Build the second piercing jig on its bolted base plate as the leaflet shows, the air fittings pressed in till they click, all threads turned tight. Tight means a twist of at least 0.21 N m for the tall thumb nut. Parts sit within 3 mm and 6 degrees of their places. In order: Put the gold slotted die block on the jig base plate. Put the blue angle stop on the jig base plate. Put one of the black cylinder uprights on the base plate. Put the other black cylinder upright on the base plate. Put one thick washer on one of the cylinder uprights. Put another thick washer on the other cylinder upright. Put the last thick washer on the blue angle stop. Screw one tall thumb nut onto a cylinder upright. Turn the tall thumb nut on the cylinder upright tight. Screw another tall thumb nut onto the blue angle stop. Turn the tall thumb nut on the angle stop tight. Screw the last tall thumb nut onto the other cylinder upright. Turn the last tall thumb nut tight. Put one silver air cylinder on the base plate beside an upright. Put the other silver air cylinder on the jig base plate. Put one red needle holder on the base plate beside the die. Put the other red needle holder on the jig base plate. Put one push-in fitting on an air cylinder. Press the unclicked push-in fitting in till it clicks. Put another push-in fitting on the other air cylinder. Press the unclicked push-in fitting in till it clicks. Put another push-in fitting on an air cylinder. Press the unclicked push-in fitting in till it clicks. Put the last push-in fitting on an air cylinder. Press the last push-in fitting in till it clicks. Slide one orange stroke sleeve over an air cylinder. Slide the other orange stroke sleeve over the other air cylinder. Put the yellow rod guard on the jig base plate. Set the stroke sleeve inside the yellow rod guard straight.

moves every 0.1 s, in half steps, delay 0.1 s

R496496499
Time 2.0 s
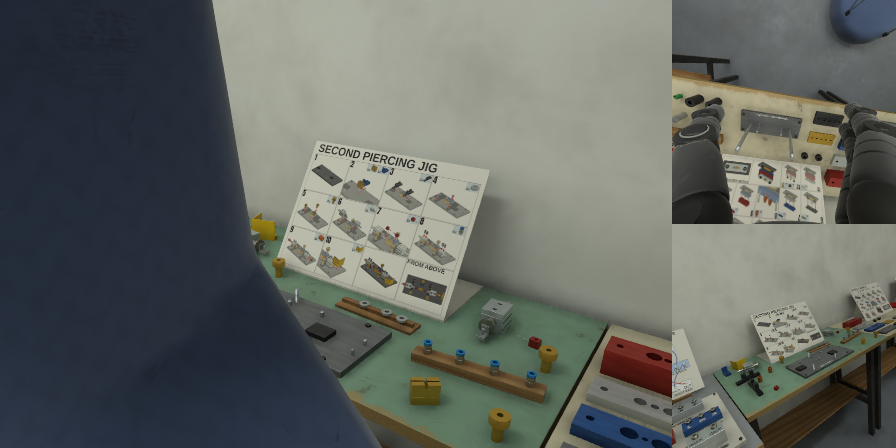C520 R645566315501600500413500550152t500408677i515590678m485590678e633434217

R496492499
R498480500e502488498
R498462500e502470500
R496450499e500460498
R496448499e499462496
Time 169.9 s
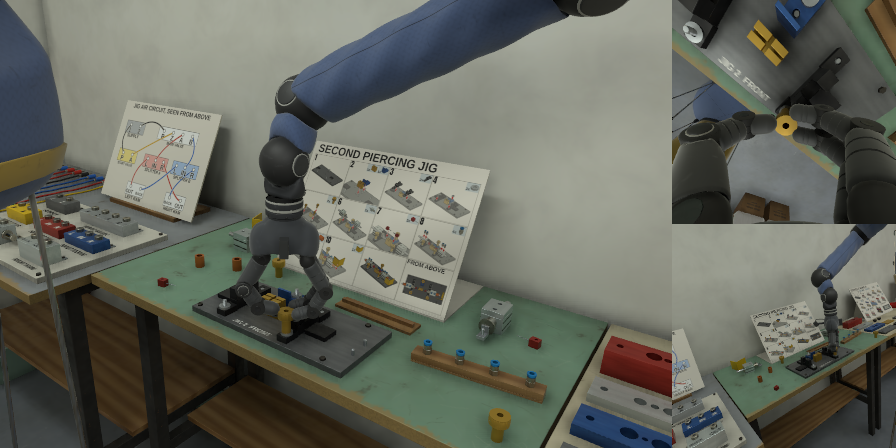C520 R479612462500600500600500498016t500480657i515516660m485522660e566476420

R495496495500588500500m500482492
R495496495500588500500
R495498495500588500500t500515491e502506488
R493498495500588500500
R491498496500588500500
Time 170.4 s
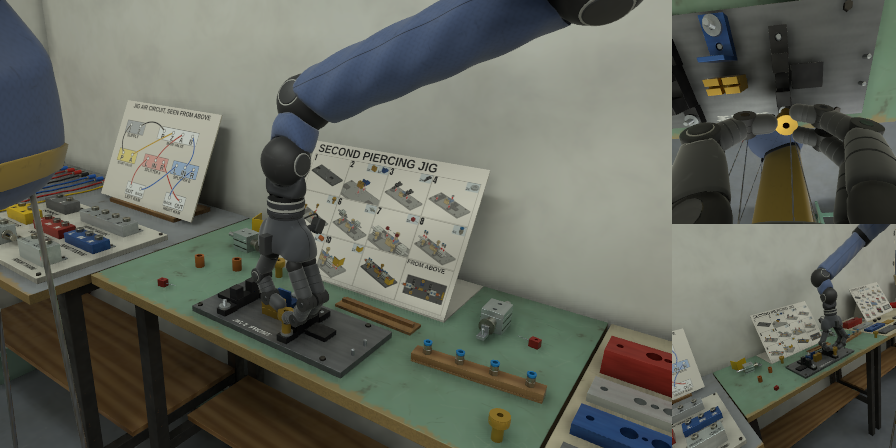C520 R480611462500600500564500423015t500481657i515516660m485522660e566478418

R491498496500588500500e500508492
R491498496500588500500e502506490
R489498496500588498500e501510492
R488498498500588498500e504510491
R488498498500586500500e502508490
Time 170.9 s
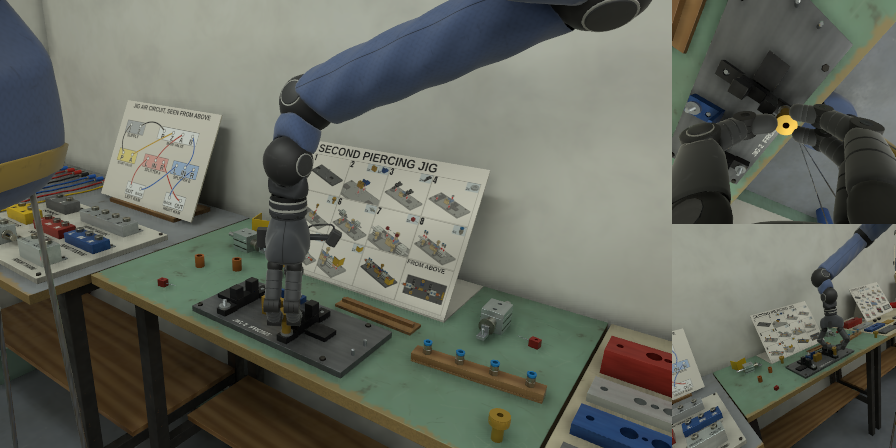C520 R481611461500600500485500401015t500481657i515515660m485521660e566480416

R488498500500588500500e501506492
R487498502500588498500e503508493
R489496502500588498500e501508492
R489496504500588498500e501508494
R489498504500588498500e503506494
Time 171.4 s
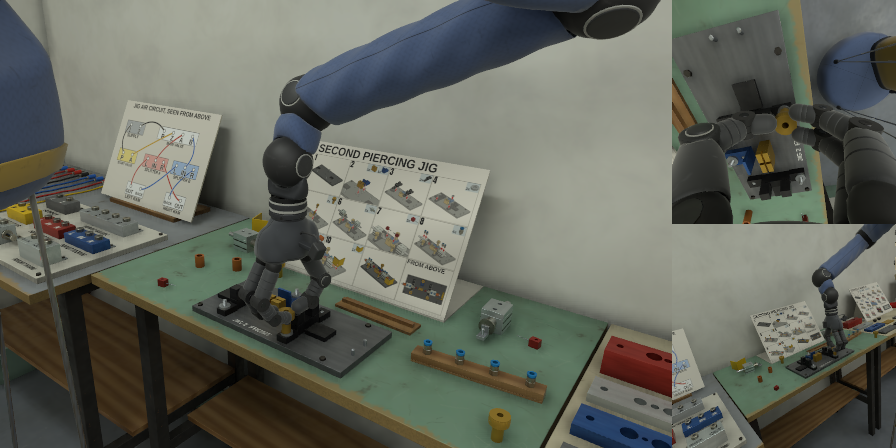C520 R481611460500600500416500446015t500480657i515515661m485521660e567481414

R491498504500588500500e499506494
R491496504500588500500e501504492
R493496505500588498500
R493496505500588498500
R495496505500588498500
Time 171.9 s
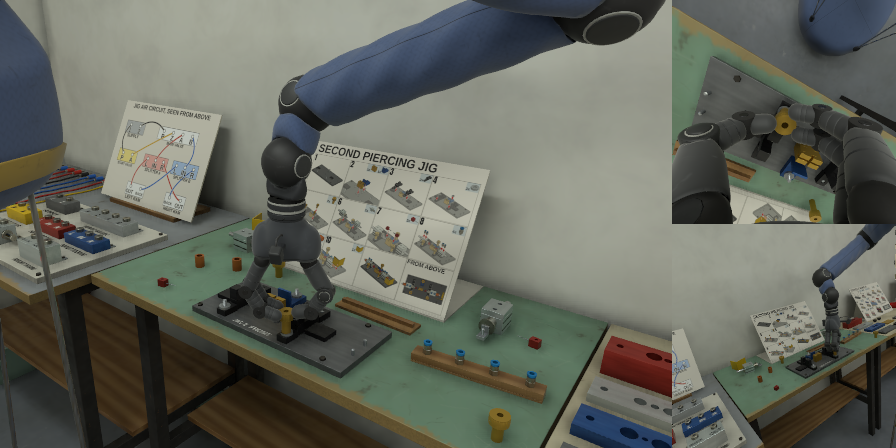C520 R480611460500600500404500527015t500480657i515514661m485520660e567483413

R495496505500588500500e499504494
R495496505500588500500
R497496506500590498500
R499496506500590498500t500517490i500491493e501502494
R499496506500586500500
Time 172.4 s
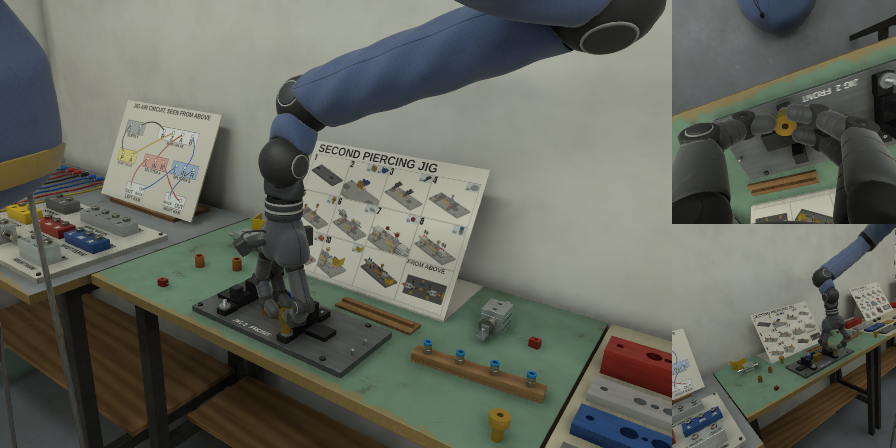C520 R479611460500600500456500590013t500480658i515510659m485521661e566486412

R501498504500564500500t500517490i500498500m500482490
R501500504500542500500i500502502
R501500504500534500500
R502498502500532500500i500504504m500480489
R502498502500530500500e503494494
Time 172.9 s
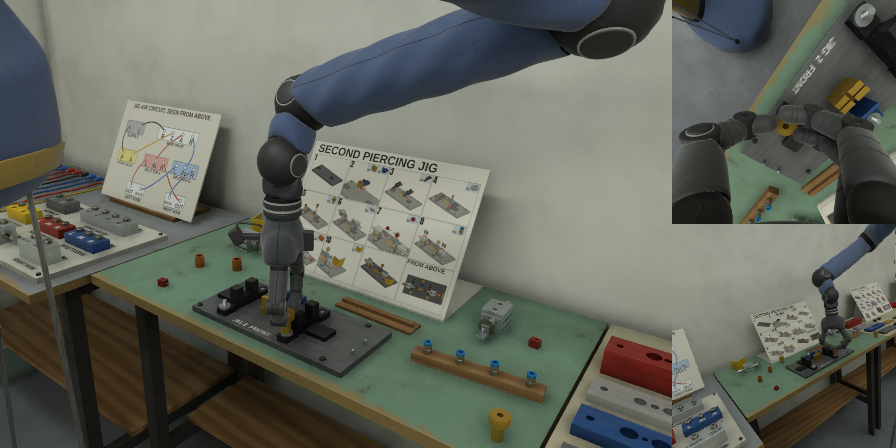C520 R479611460500600500509500600009t500481657i515503654m485522661e566487411

R498498500500492500500t500519489i500502504m500475487
hold
hold
hold
Rt500519487i500502504m500474485
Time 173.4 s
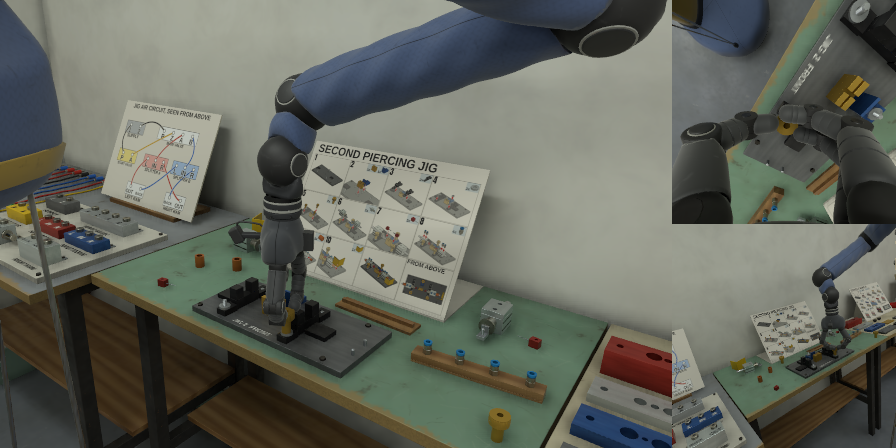C520 R478611460499600500512500599009t500482658i515504655m485523662e567486411

R498502500500502498500
R498504502500510498500i500503505
R498508502498514498500
R498508500498510498500
Rt500518489i500495497m500477489
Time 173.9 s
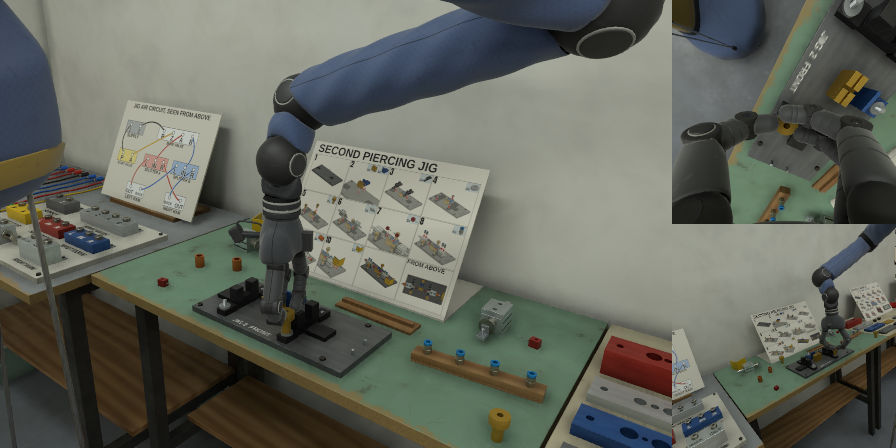C520 R478611460500600500519500598008t500482658i515503655m485523662e566487412

hold
hold
R498498500500500500500i500498500
hold
hold
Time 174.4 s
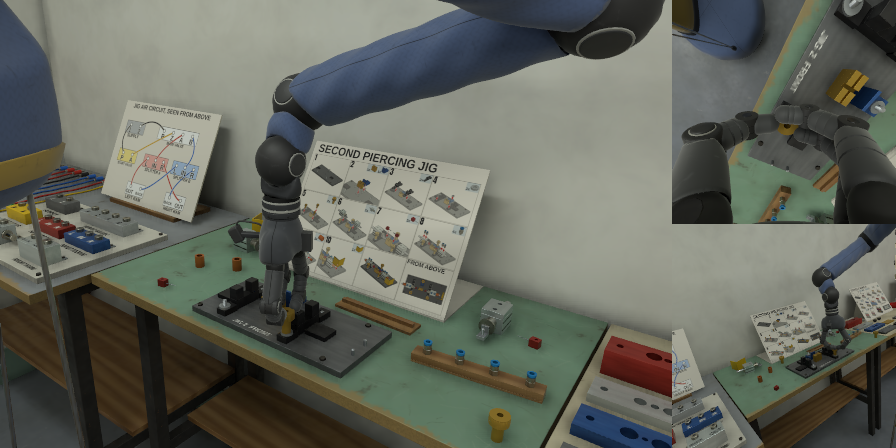C520 R478611460500600500519500598006t500483658i515499653m485524663e566487412

hold
R496496499500500500500
hold
R498498500
hold
R496496499500500500500
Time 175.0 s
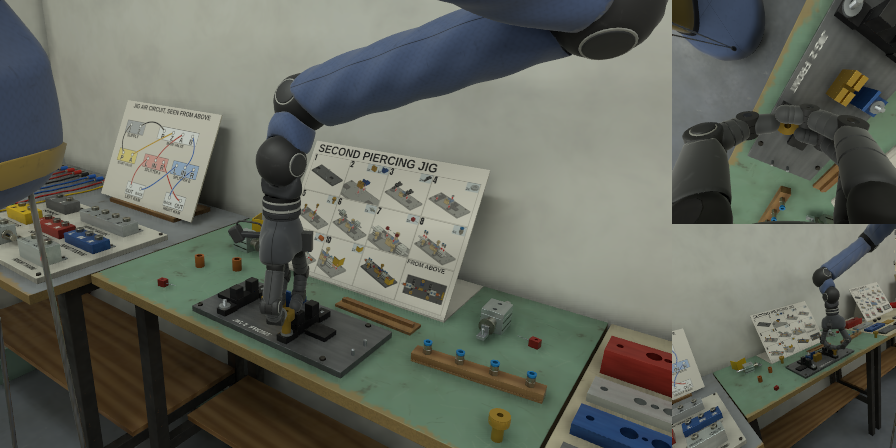C520 R478611460500600501519499598006t500483658i515500654m485524663e566487411

hold
Rt500519488i500497499m500473487
hold
R498498500t500518489m500477489
R498502502t500509495i500499500m500487495
R497508504498502500500t500499500i500501500m500499500
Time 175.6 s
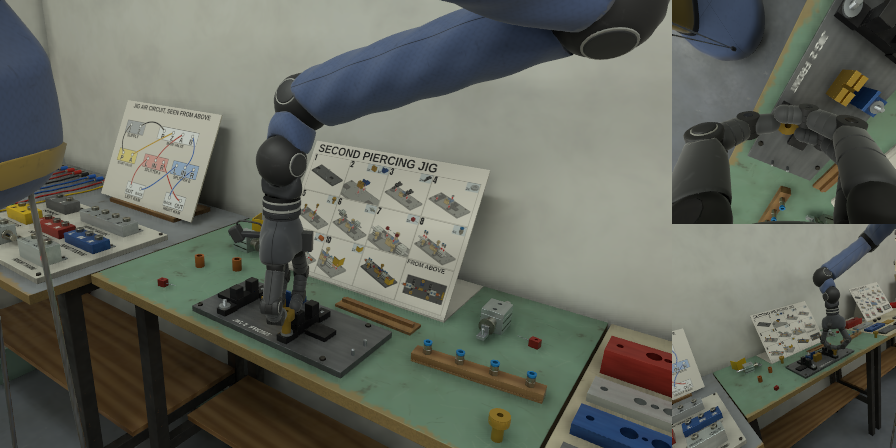C520 R478611460500600501519499598005t500484659i515498654m485525663e567486410

R497510504498504500500t500498500i500502500m500501500
R498508502498502500500t500497500i500504500m500503500
Rt500497500i500506501m500505500
Rt500492501i500520505m500509500
R498502500t500484501i500530507m500518503
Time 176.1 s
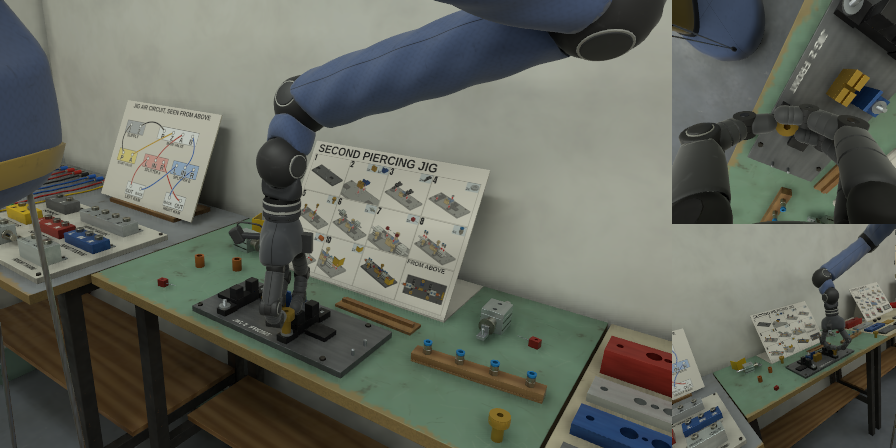C520 R478612460500600500520500598011t500479659i515500651m485525661e566487412

Rt500487501i500532508m500518504
Rt500494500i500530505m500516503
Ri500509502m500513504
Rt500502499i500499500m500511504
Ri500494500
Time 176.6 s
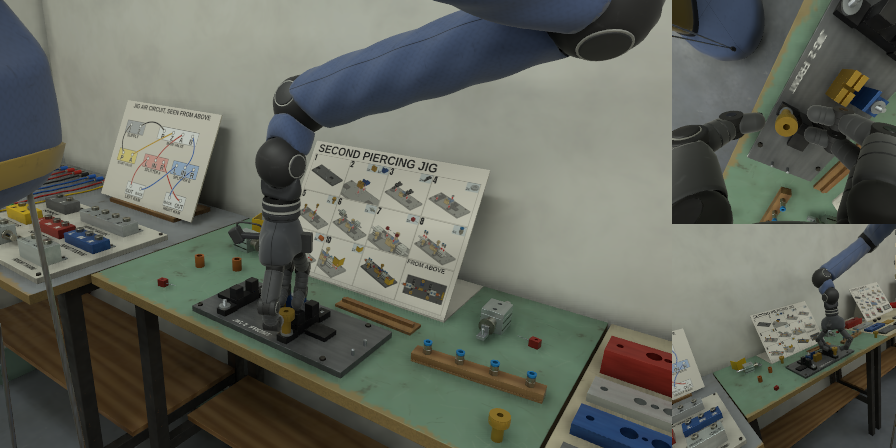C520 R478612460500600501520499598049t500466659i515537660m485538662e566487412

Rm500509505
hold
Rm500509506
hold
R498490500m500509506
R500468498
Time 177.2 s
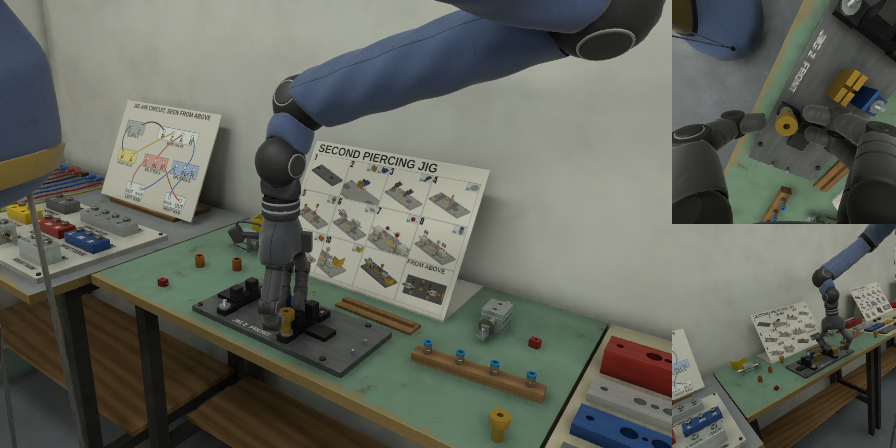C520 R478611460501600501520499598044t500468659i515531660m485538663e566487411

R510462492498486500500m500504502
R524468480498466500500m500492494
R534482470498450500500m500487492
R543492465500442500500m500487494e521472433
R547498464500440502500m500493497
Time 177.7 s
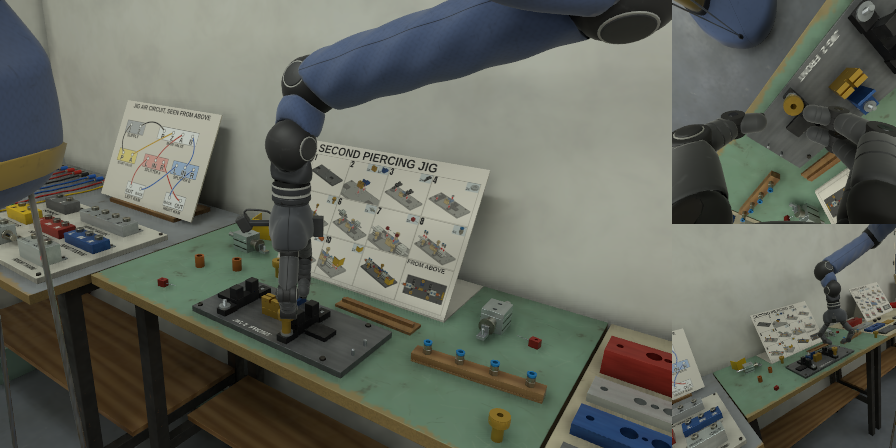C520 R484604457501600500497500600044t500468659i515531660m485538663e569482404

R547498464500438502500
R545498464500438500500
R547496466500440500500m500499500
R547496466500440500500
R545498466500438500500
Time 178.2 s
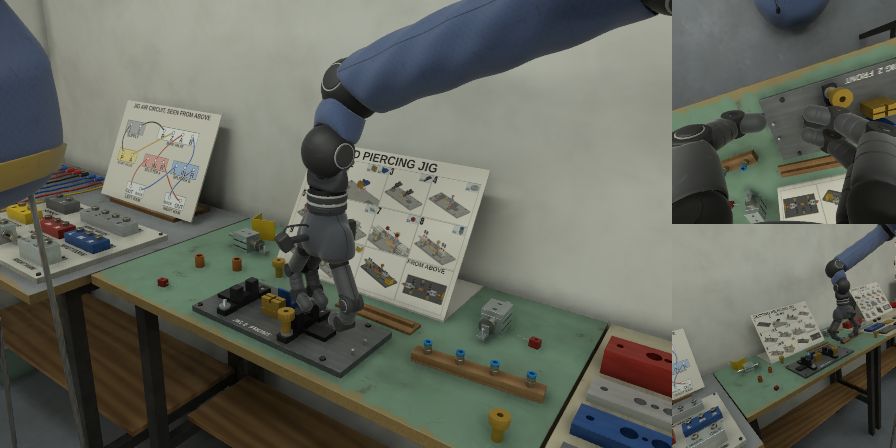C520 R499604446500600500437500577041t500468659i515531660m485531660e574474380

R545498466500438500500e507472430
R547498464500438500500e504468434
R545498464500438500500e503472431
R545496466500438500500
R545496466500438500500
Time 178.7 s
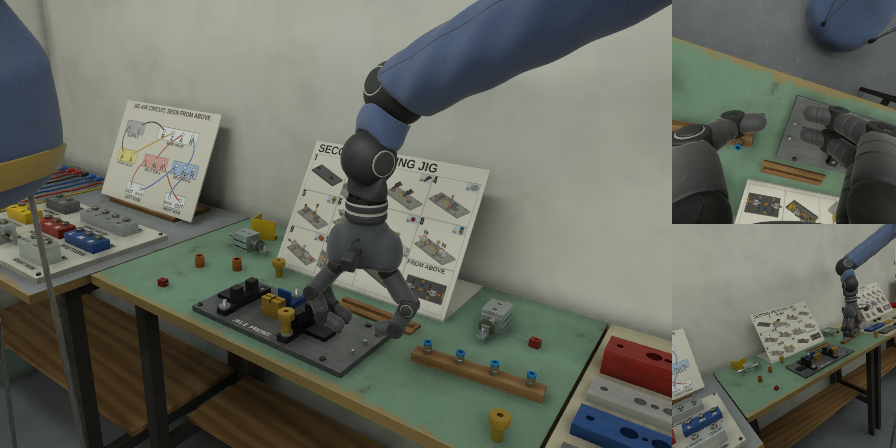C520 R511604437500600500406500533041t500468659i515531660m485531660e575468366

R545498464500440500500
R547498464502440500500
R547496466502438500500
R545496466500438498500
R545498466500438498500
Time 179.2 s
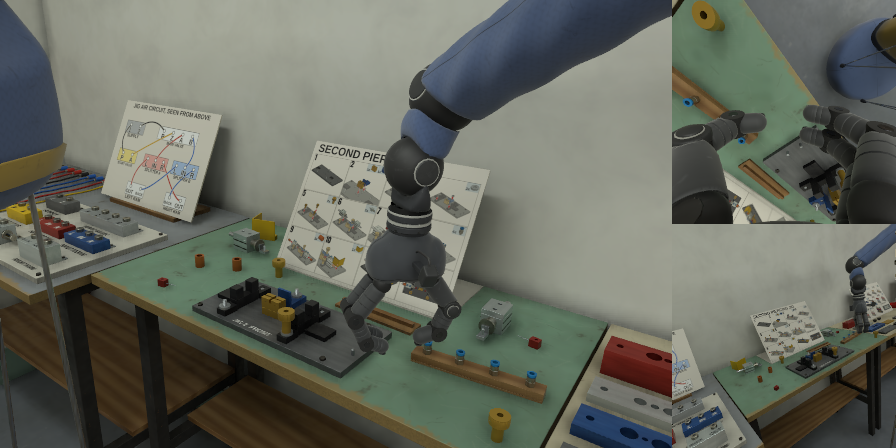C520 R525604428500600500403500474041t500468659i515531660m485531660e574462348

R547498466500438500500
R547496464500440500500
R545496464502440500500
R545496464502438500500
R545498466500438500500
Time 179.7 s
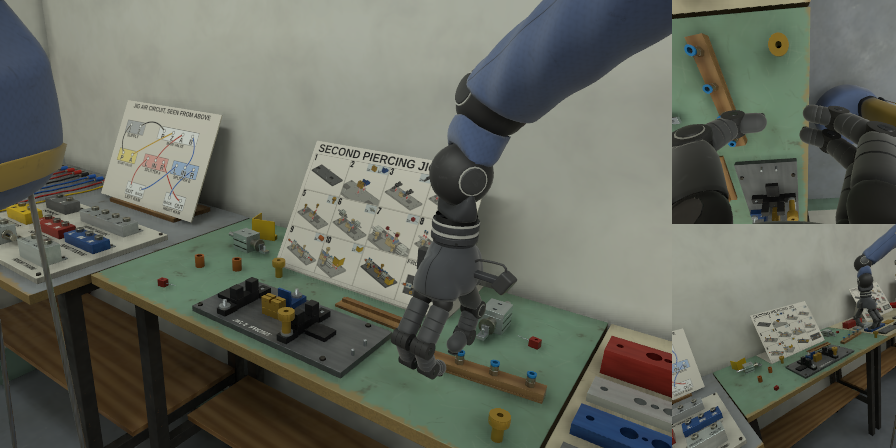C520 R540604417500600500439500420041t500468659i515531660m485531660e570456332

R545498466500438500500
R545498468502442498500
R540500471502448498500
R531512475500458500500
R519528483500472500500e501510496
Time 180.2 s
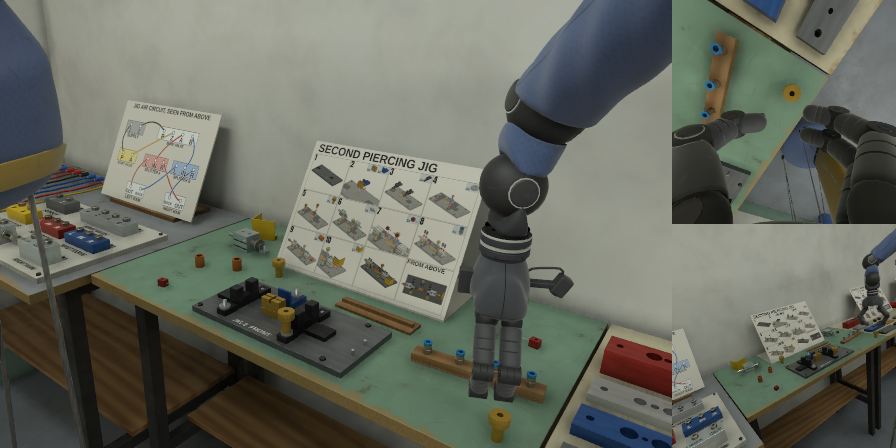C520 R552604409500600500486500401041t500468659i515531660m485531660e568452324

R510526490500486498500
R502508498500494498500
R496498497
hold
hold
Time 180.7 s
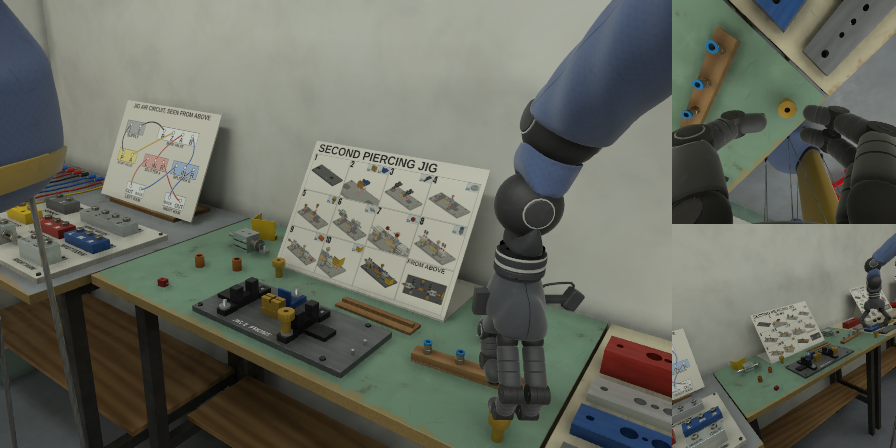C520 R555609407500600500501500400041t500468659i515531660m485531660e568453324

hold
hold
R502518498500502500500
R507540497t500503499i500498500m500498499
R505542497502502500500t500502500m500498500
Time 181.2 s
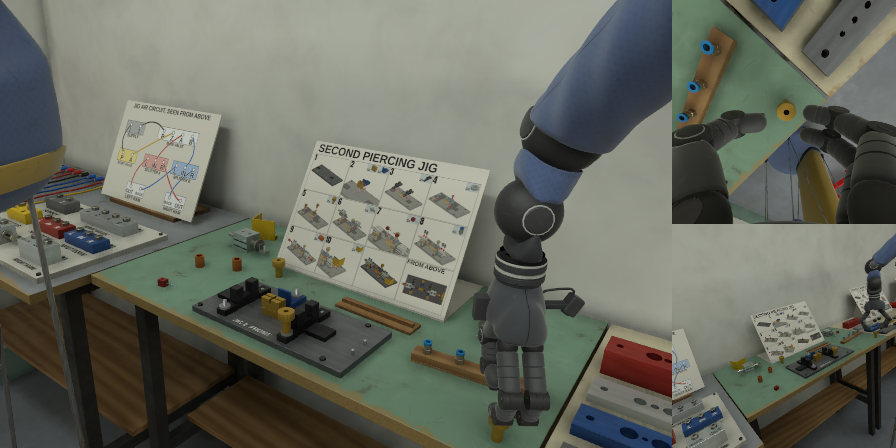C520 R556613406500600500500500400041t500468659i515531660m485531660e568453326

R500532498t500503499m500497499
R498516498t500499500i500500501m500500501
R496502499t500502499i500498499m500498499
Rt500499501i500499500m500500501
hold
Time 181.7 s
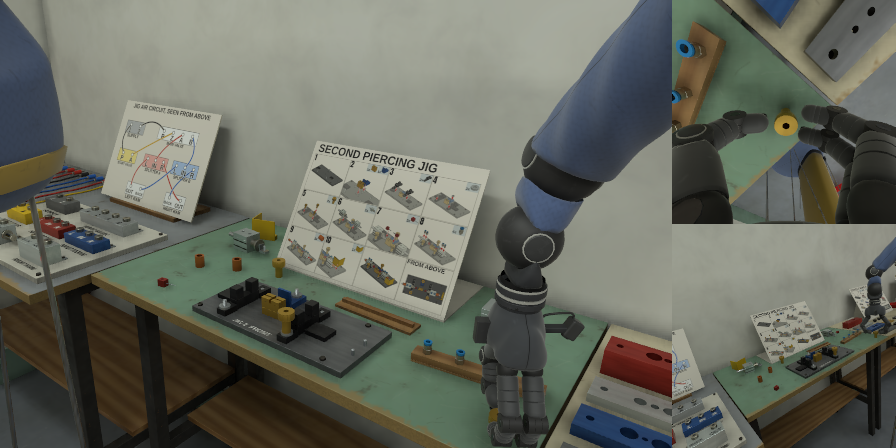C520 R556619406500600500499500400036t500470658i515529659m485528660e569456330

Rt500503501i500497501m500496501
Rt500505500i500496500m500495499
Ri500495500m500494499
Rt500503500i500495500m500495500
Rt500502500i500495500m500495500
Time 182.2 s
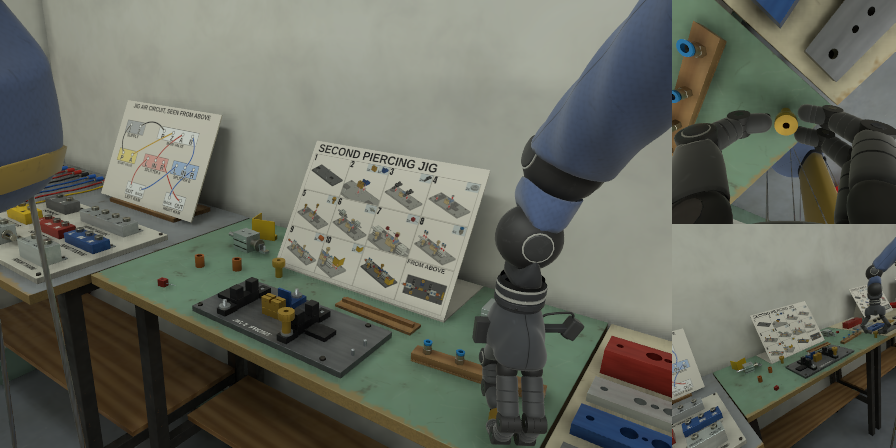C520 R556619406500600501499501400027t500474659i515524660m485523660e569456329

Rt500503500i500495500m500495500
Rt500503500i500495500m500495500
Rt500504500i500495500m500499500
Rt500499500i500495500m500501500
Rt500500499i500500499m500499499
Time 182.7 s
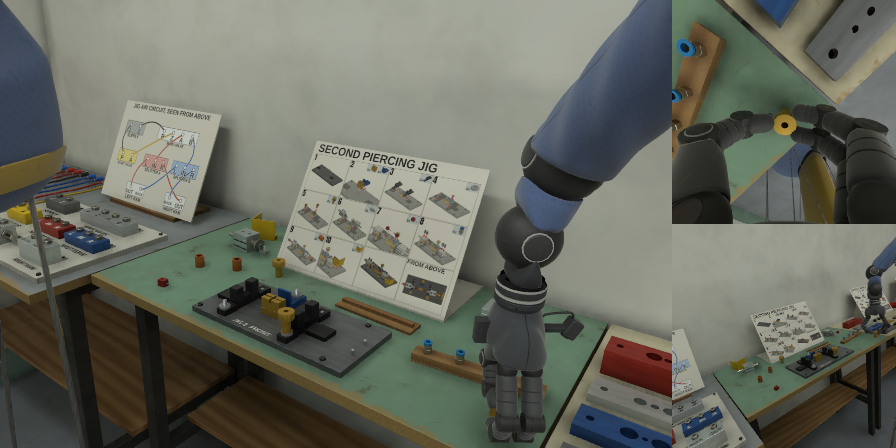C520 R556619406500600501499501400019t500477659i515518660m485519661e569456329

Rt500503498i500499499m500495498
Rt500506497i500498498m500494498
hold
Rt500505498i500496498
Rm500495498
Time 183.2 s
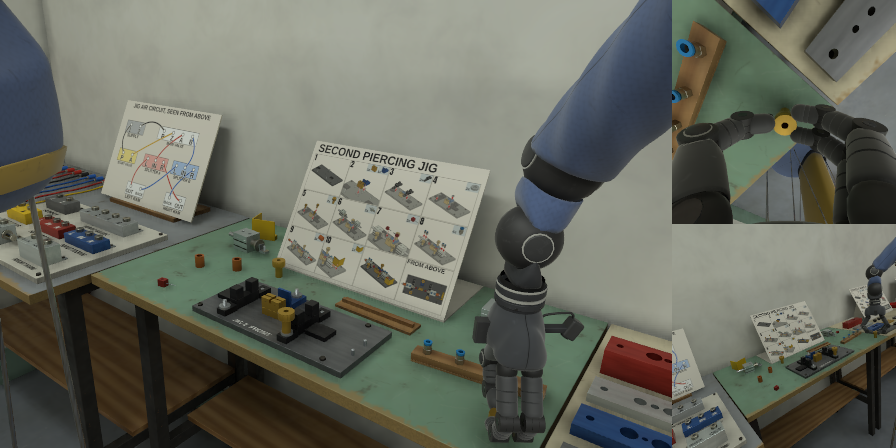C520 R556619406500600501499501400017t500478658i515517660m485518660e569456330

hold
Rm500494498
R498492500t500505498
R498472500
R496448501500498500500i500496498m500494497
R481432517500486500500
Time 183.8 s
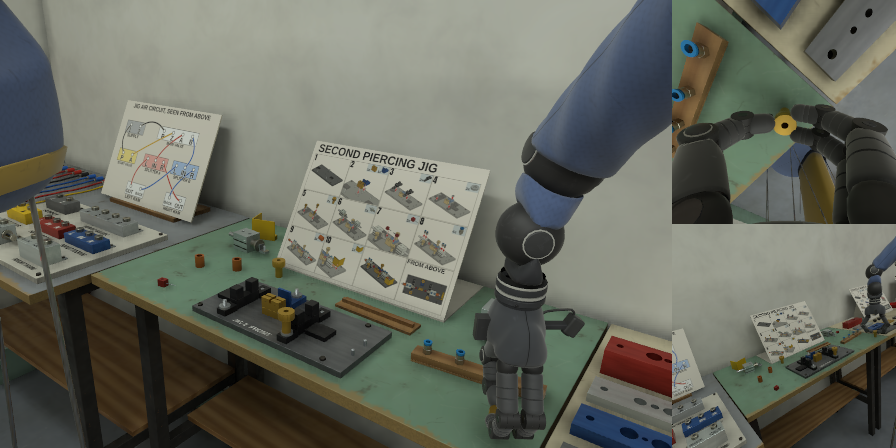C520 R556617406500600501499501400017t500478658i515517659m485518660e569455328

R462428538500472500500t500506498i500495498m500493497
R443452567498456500500t500507497
R427480588498442500500
R421496597498438500500
R419498595500438500500e523542606
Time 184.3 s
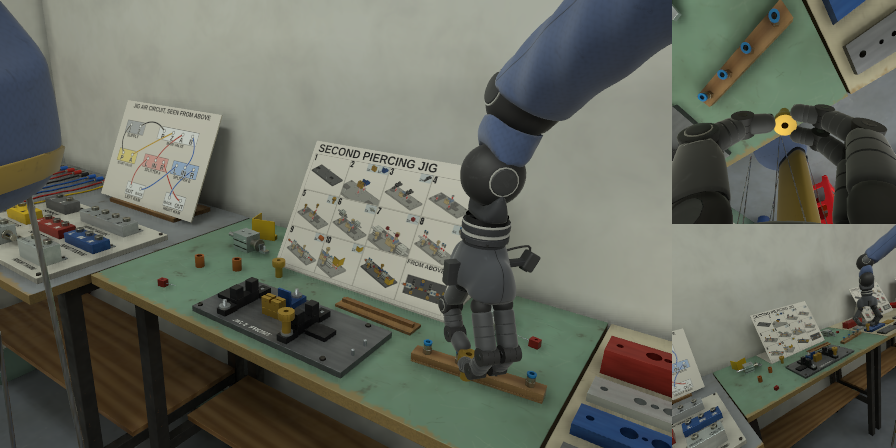C520 R544603420500600501532501405016t500478658i515517660m485518660e571457334

R417496594500436500500e520536612
R420496593500436500500e514532619
R418496590500438500500
R418496590500438500500
R420496593500438500500
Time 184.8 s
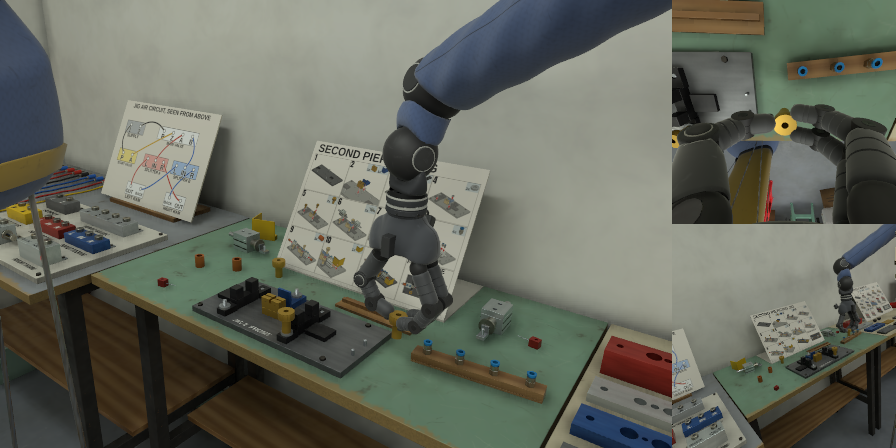C520 R523603447500600500581500441016t500479658i515517660m485518660e575467367

R422496593500438500500
R420496593502438500500
R418496590502438500500e475518622
R420496591502438498500
R422496591500438498500
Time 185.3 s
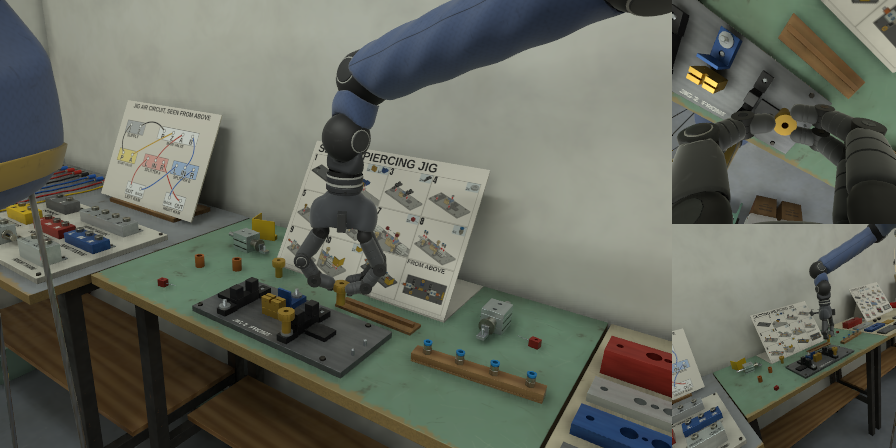C520 R500603473500600501600500498016t500479658i515517660m485518660e571476403

R425496586500442500500
R433498575502450500500
R456514549502466500500
R478530522502484500500
R491522504502494500500
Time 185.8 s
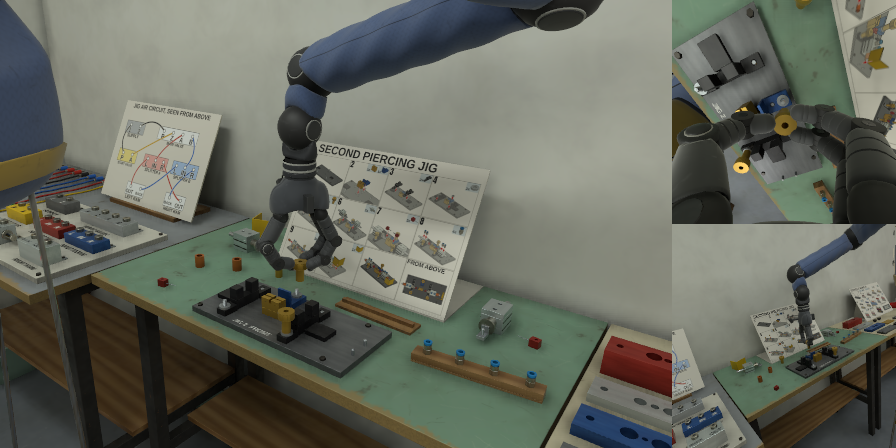C520 R483605495500600501589500546016t500479658i515517660m485518660e560480431

R498504500
hold
hold
hold
Rt500506498i500495497m500492496
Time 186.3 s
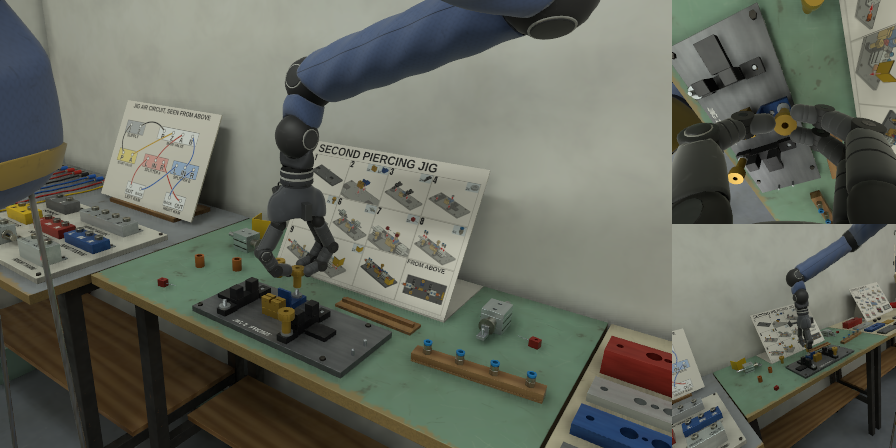C520 R482608496500600501587500549016t500479658i515517660m485518660e559482432

hold
hold
hold
R496500497500500498500
R495502495501500496500
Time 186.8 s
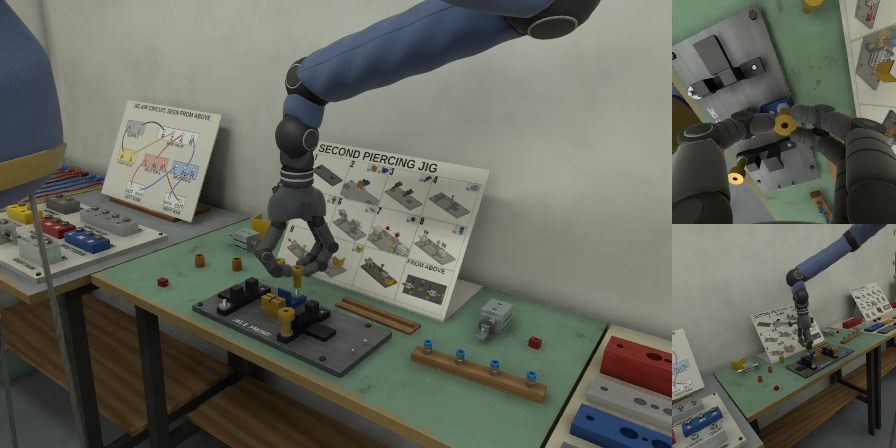C520 R482608496500600502587499548016t500478658i515517660m485518660e559482432

R495504495503500496500
R496502497e500498500
R498502500
R498500500
R498500498
